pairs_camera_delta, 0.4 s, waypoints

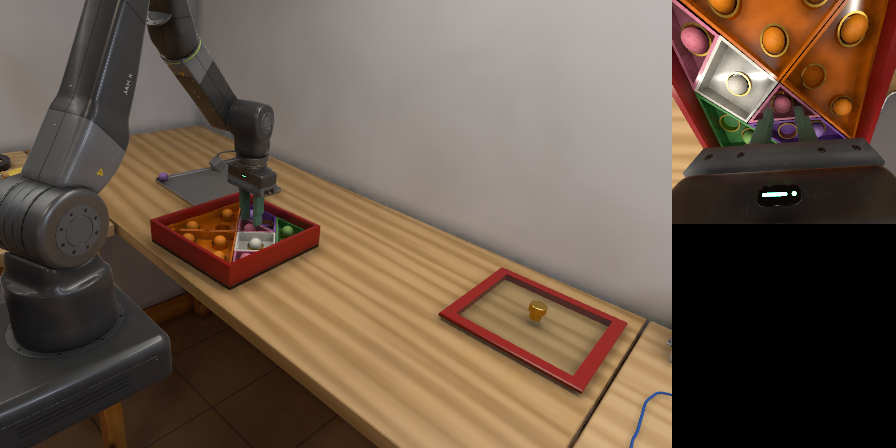R -193 -15 1099, -9 89 44, -77 -35 54, 30. Base. Camera 538, 9 -89 -44

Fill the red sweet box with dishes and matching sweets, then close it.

position x=-49 y=-64 z=+27 rotation rx=+0.2 ry=-1.6 rz=-0.9 grip=+8 | base forward=+0 left=+0 turn_left=+0.0
